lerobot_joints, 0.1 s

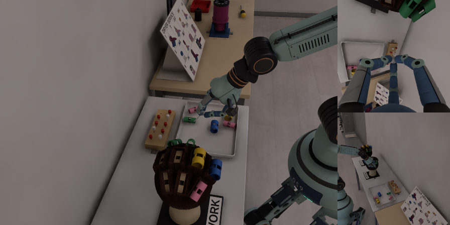R joints 28 -20 126 -5 32 32, 344 -210 249, 42 -37 -83, 45 -71 54, 7, tips 0 -13 146, 10 5 146, -10 5 146. Torso joints 152. Base. Camera 738 389 867, -31 -69 -65, -89 46 -5
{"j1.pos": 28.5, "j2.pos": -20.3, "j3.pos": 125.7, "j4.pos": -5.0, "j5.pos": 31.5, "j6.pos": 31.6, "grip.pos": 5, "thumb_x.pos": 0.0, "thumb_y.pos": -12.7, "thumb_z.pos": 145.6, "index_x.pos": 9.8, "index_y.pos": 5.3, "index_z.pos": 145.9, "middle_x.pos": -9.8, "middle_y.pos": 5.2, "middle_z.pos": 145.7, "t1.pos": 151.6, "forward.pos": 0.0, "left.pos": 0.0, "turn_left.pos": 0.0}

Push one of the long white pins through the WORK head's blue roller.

{"j1.pos": 18.4, "j2.pos": -25.0, "j3.pos": 129.1, "j4.pos": -20.1, "j5.pos": 31.7, "j6.pos": 48.6, "grip.pos": 0, "thumb_x.pos": 0.0, "thumb_y.pos": 3.2, "thumb_z.pos": 136.6, "index_x.pos": -10.2, "index_y.pos": -6.6, "index_z.pos": 132.0, "middle_x.pos": 10.3, "middle_y.pos": -6.7, "middle_z.pos": 131.7, "t1.pos": 151.6, "forward.pos": 0.0, "left.pos": 0.0, "turn_left.pos": 0.0}
